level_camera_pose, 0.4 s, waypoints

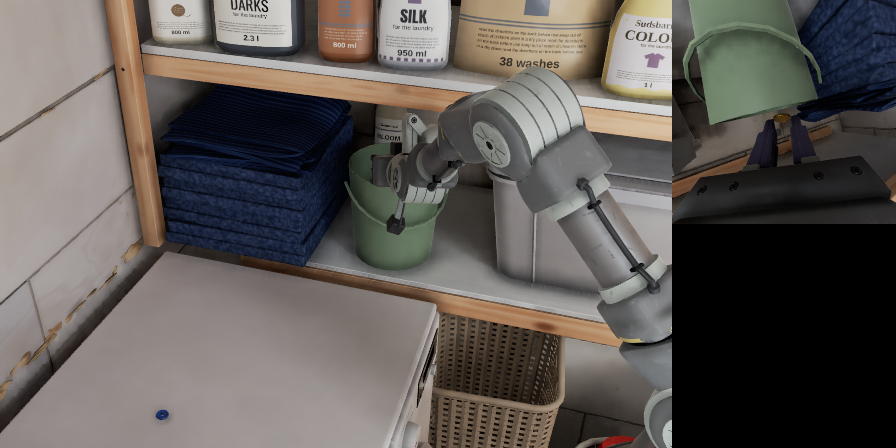R 91 652 1229, -15 37 92, -99 -7 -14, 22. Camera 872, 0 53 85, 100 0 0
R523663557485537592401493486022

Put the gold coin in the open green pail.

R524666559483534592402493484020
